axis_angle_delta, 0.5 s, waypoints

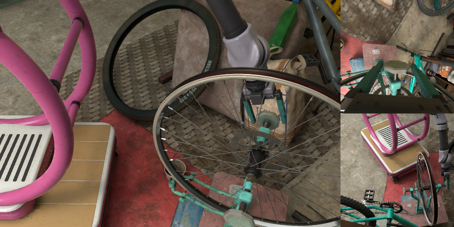R 923 -18 489, 38 -8 -92, 85 -35 39, 80. Camera 637 -708 1203, -1 71 -71, 100 1 0

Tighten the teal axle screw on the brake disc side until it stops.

position: -0.1 0.1 0.0; rotation: 0.37 0.93 0.01 16.3; gripper: 5.8
